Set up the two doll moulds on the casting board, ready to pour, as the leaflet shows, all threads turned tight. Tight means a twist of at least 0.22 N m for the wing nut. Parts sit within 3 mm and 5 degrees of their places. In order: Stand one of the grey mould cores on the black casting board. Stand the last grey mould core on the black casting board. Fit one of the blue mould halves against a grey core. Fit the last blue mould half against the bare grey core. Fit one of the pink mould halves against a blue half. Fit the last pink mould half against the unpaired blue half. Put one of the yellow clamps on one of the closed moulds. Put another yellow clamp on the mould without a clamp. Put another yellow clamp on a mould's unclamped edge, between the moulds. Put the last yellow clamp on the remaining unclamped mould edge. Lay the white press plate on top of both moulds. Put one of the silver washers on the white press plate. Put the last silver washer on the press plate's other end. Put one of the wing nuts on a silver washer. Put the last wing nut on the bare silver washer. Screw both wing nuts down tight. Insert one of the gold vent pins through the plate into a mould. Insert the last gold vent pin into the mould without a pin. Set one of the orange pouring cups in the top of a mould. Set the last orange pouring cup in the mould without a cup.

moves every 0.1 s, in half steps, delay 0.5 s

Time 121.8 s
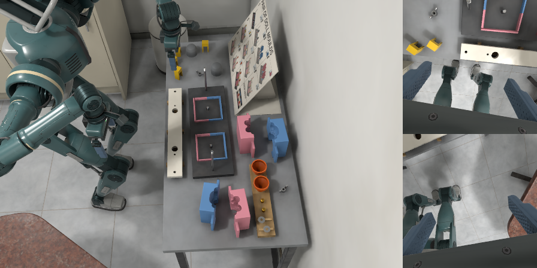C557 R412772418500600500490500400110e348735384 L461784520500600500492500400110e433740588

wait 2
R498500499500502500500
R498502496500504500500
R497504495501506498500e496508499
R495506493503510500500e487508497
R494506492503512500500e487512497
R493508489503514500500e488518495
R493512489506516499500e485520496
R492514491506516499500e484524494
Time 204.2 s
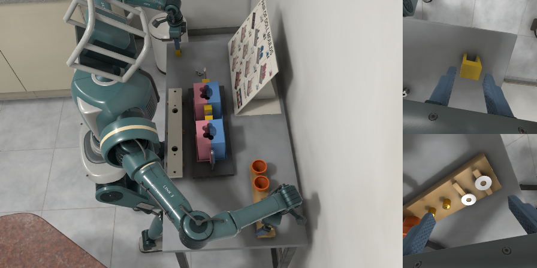C557 R534834375471595509468499405110e482766341 L457832583500600500506500600041e385759588

L500500500500500500460
hold
hold
hold
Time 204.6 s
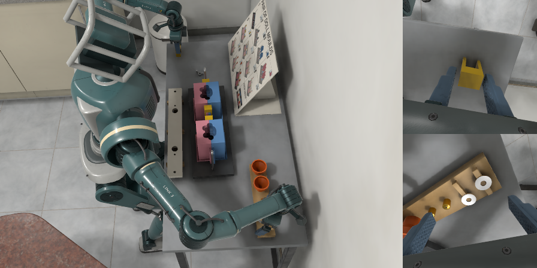C557 R534834375471595509468499405110e482766341 L457837583500600500505500600041e386759588

hold
hold
L500484500
L500462500
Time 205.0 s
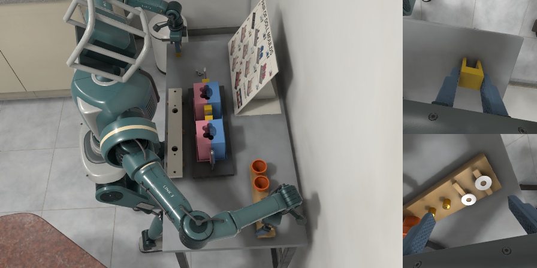C557 R534834375471595509468499405110e482766341 L457837583500600500505500600029e386759588

L500430500
L502406494500502500500
L508404465500510500500
L518416432500518500500
L524438403500526503500
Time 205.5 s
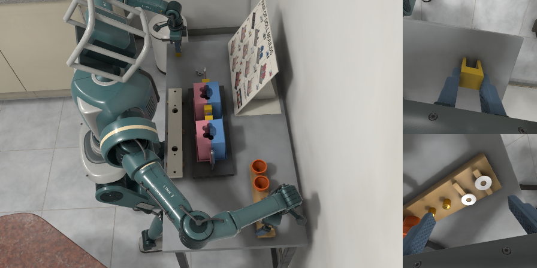C557 R534834375471595509468499405110e482766341 L457835583500600500505500600028e385759588

L528456385499532502500
L527468380499534502500e581488515
Re503494500 L527468380500534500500e595478511
L530468379498534499500e608468504
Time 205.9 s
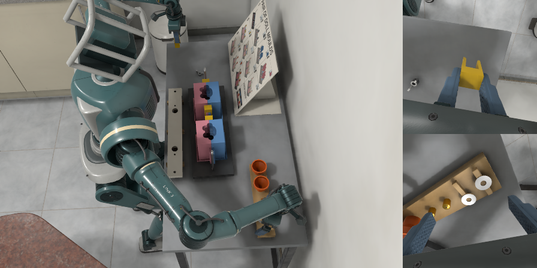C557 R534834375471595509468499405110e482766341 L458819581501600500508500600028e383759588

L529468381498534499500e619470495
L528472378497534500500e628468484
L528476378499534502500
L530478376499534502500
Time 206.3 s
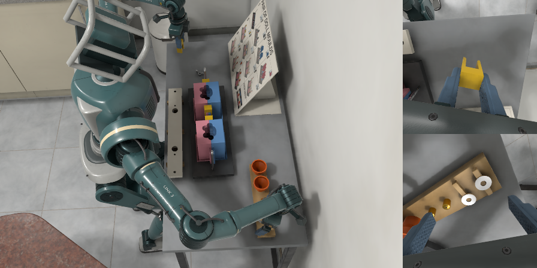C557 R534834375471595509468499405110e482766341 L463808559500600501528500596028e396757590

L530478376497534500500
L530484376498534499500
L530488376498534499500e620472412
L531490375498536499500e609472400
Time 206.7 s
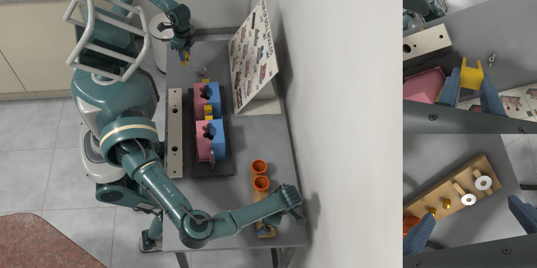C557 R534834375471595509468499405110e482765342 L469802533500600500551499586028e420751590

L530492376497536500500
L530498376497534500500
L531502375498534499500
L531502375498536499500
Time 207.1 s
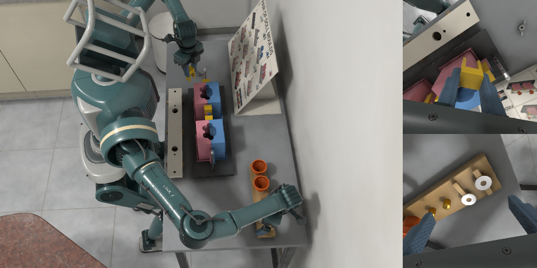C557 R534834375471595509468499405110e482766341 L475797508500600501571500571028e449744578

L531504375500536500500
L531504375500534500500
L531506378498534499500
L530512385498534499500
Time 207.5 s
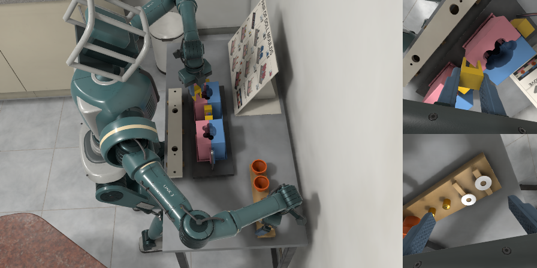C557 R534834375471595509468499405110e482765342 L481796482499600500586500551028e470740556

L527520398498530499500
L518528434498518499500
L511532471498508499500
L508522494
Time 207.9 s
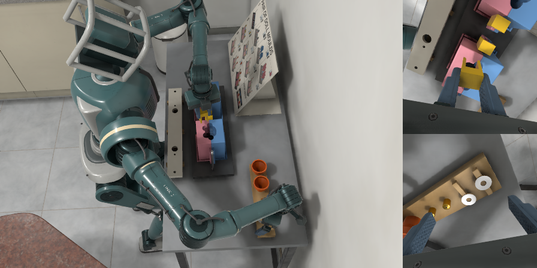C557 R534834375471595509468499405110e482765342 L488797456499600501596501528028e481741530

hold
hold
hold
L499506502
